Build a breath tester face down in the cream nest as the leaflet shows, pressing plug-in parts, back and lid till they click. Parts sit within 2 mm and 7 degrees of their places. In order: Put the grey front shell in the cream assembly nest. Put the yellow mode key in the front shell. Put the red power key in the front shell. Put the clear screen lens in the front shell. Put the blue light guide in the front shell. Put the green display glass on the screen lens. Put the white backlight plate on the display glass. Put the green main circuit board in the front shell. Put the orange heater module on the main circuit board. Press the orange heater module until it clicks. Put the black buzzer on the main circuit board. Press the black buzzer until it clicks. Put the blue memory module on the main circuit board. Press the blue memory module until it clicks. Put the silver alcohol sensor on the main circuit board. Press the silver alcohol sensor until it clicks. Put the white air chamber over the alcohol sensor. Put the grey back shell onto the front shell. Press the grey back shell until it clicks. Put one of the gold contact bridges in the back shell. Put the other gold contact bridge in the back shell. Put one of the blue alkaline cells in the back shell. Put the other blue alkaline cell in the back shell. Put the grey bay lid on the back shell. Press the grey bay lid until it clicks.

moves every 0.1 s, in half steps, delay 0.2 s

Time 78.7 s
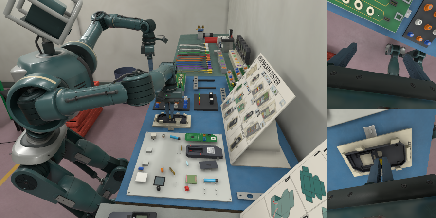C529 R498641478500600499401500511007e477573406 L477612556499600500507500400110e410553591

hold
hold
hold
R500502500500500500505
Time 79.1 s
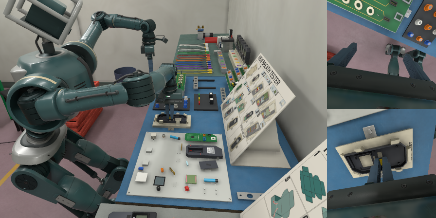C529 R498642478500600499401500511007e478574406 L477612556499600500507500400110e410553591

hold
hold
hold
R500496500
R500488500
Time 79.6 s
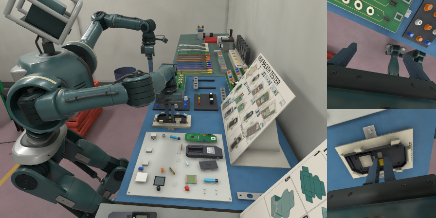C529 R498642478500600499401500511012e478574406 L477612556499600500507500400110e410553591

R500482497
R499482493
R499486493
R500492497
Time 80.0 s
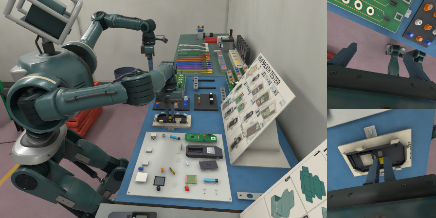C529 R498639477500600499401500511012e477573406 L477612556499600500507500400110e410553591

hold
hold
hold
R501496484503498500500
R503492463506496500500
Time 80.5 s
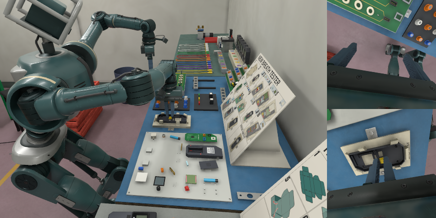C529 R498638477500600499401500511012e477572405 L477612556499600500507500400110e410553591

R507490439506494500500
R509492421507494499500
R512494401508492500500e475498398
R513496388508490500500e465504391
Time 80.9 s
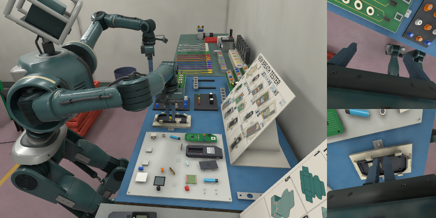C529 R499636467501600503400500507012e476571396 L477612556499600500507500400110e410553591

R513498383508490500500e455510390
R513498380510490501500e447512395
R514500378510492501500
R514500378508492500500
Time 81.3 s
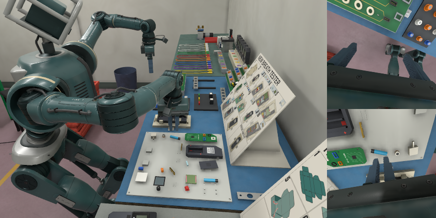C529 R502635442500599511400500500012e469572372 L477612556499600500507500400110e410553591

R513502380508490500500
R513502380508490500500
R514504381508490503500
R514504384508492503500e453512462
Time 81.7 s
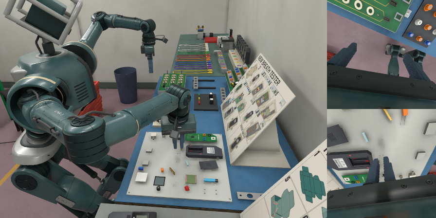C529 R505635415499598518400501493012e455577352 L477612556499600500507500400110e410553591

R513506394507492501500e459506470
R510508405506492500500e466506477
R509508424506492500500
R507510439506494500500
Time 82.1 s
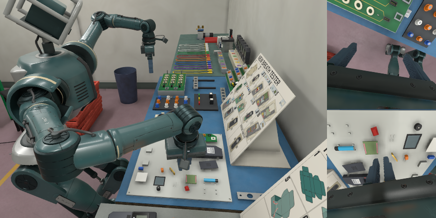C529 R509636391497597525401500487012e444580343 L477612556499600500507500400110e410553591

R504512459504496501500
R501514476
R501510490500498500500
hold
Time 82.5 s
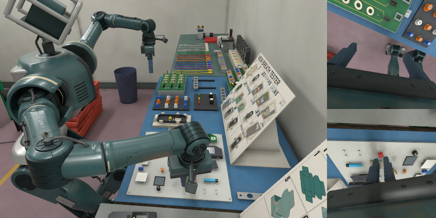C529 R510639379495596529401500483012e440581341 L477612556499600500507500400110e410553591

hold
hold
hold
R499508510
R497516517
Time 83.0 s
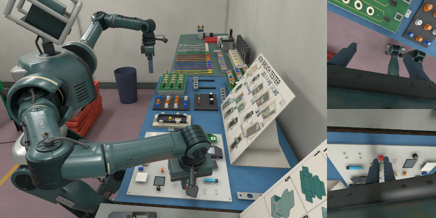C529 R510640378495596528402500482012e440582341 L477612556499600500507500400110e410553591

R499516513
R500510503
R500506500
hold
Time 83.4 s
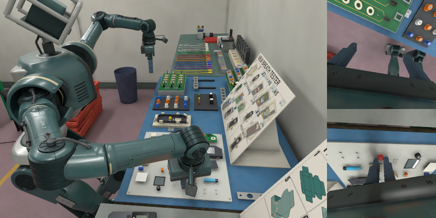C529 R510642380495596528402500482012e441583341 L477612556499600500507500400110e410553591

R500502500
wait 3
R500500500500500500496
hold
hold
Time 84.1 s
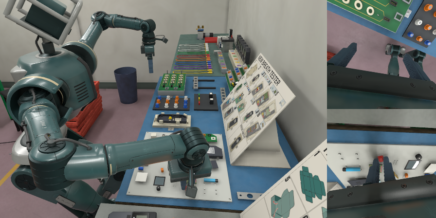C529 R510643380495596528402500482012e441583341 L477612556499600500507500400110e410553591

hold
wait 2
R500482500
R500466506
R496466535500504500500
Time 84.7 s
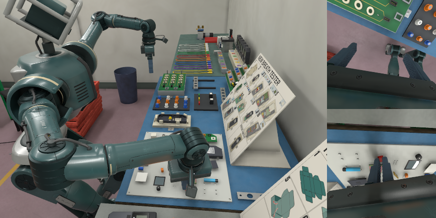C529 R510643380495596528402500482007e441583341 L477612556499600500507500400110e410553591

R491474571500508500500
R490480598500510500500
R487486612500510500500e530484521
R487490617500510500500e535480527
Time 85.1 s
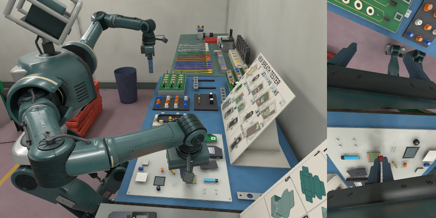C529 R509636388496596529401500485007e442581342 L477612556499600500507500400110e410553591

R486492619501510501500
R486496619501508501500
R487498620501508499500
R487498620501510499500
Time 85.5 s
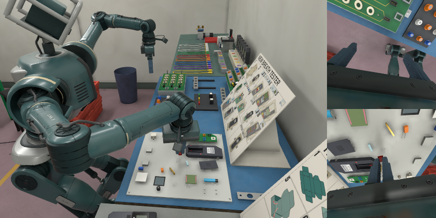C529 R506634414498596528400500493007e450578348 L477612556499600500507500400110e410553591

R486500619500510500500e555486567
R487502617500510500500e552484572
R488502616501510499500e549490578
R488504607503510500500e542492576
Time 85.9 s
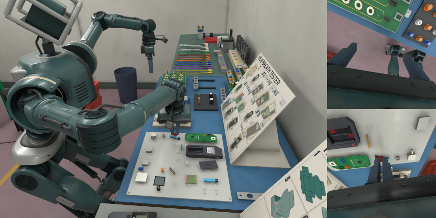C529 R502634440500596528400500500007e462576361 L477612556499600500507500400110e410553591

R488506596501508501500
R490508581500506500500
R493510566501506499500
R494514545501506499500
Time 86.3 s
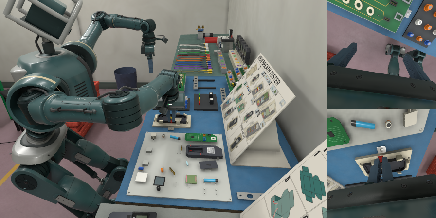C529 R499635464501596529400500507007e472573378 L477612556499600500507500400110e410553591

R497518525
R500514511
R500508503
hold
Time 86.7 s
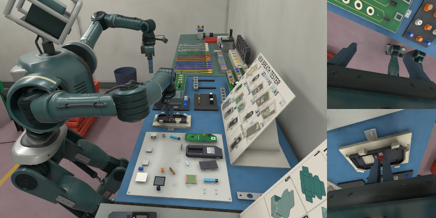C529 R498638475503596529401500511007e475574387 L477612556499600500507500400110e410553591

R500502500
hold
hold
hold
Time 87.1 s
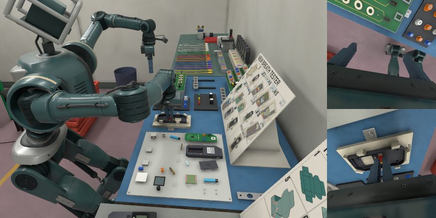C529 R498639475503596529401500511007e475575387 L477612556499600500507500400110e410553591

R500502500
R499506499
R499508499
R501508499500502500500
R501506499
R500504500
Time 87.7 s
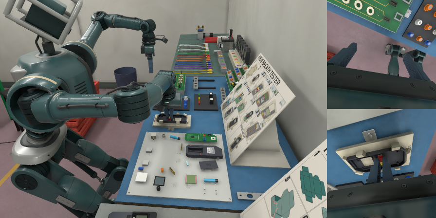C529 R498640475503596529401500510007e475576387 L477612556499600500507500400110e410553591

hold
R500502500
hold
hold
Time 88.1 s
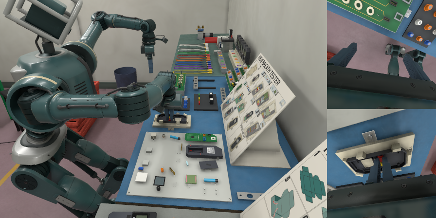C529 R498641475503596529401500511007e475576387 L477612556499600500507500400110e410553591

R500500500500500500505
hold
hold
hold
hold
